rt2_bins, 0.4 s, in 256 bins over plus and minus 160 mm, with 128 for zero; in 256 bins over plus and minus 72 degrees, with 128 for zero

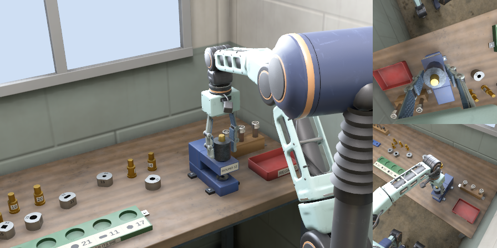R 582 -189 142, 0 -1 -100, 19 98 -1, 63. Base. Camera -434 692 862, 73 -54 -43, -61 -79 -4

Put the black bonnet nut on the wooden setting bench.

0 128 128 128 129 127 41 139 128 128 128
